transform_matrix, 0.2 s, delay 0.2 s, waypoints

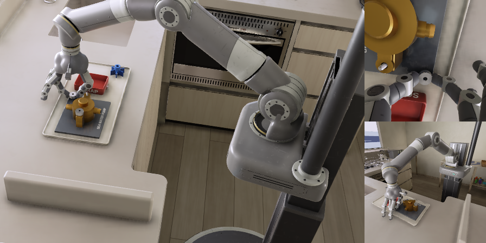R 759 -82 38, 0 0 -100, 96 29 0, 18, tips 0 -22 175, 30 94 176, 0 20 178, -30 94 176. Camera 110 1155 1150, 15 -74 -66, -95 -29 11
matrix: -0.290 0.957 -0.005 0.759 0.957 0.290 0.002 -0.082 0.003 -0.004 -1.000 0.038; gripper: 0.018; thumb: 0.000 -0.022 0.175; index: 0.030 0.094 0.176; middle: 0.000 0.020 0.178; ring: -0.030 0.094 0.176

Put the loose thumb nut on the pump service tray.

matrix: -0.279 0.960 0.005 0.758 0.960 0.279 0.002 -0.082 0.001 0.006 -1.000 0.036; gripper: 0.023; thumb: 0.000 -0.026 0.175; middle: 0.000 0.023 0.178
